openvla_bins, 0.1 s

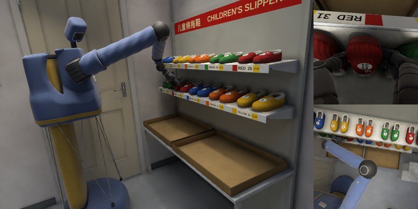R 208 -167 1779, 67 59 45, -43 -20 88, 79, tips 0 -54 176, 15 47 178, -15 48 178. Base. Camera 729, -9 -96 -26

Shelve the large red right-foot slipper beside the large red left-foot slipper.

128 128 128 128 128 128 107 128 128 128 128 128 128 128 128 128 128 128 128
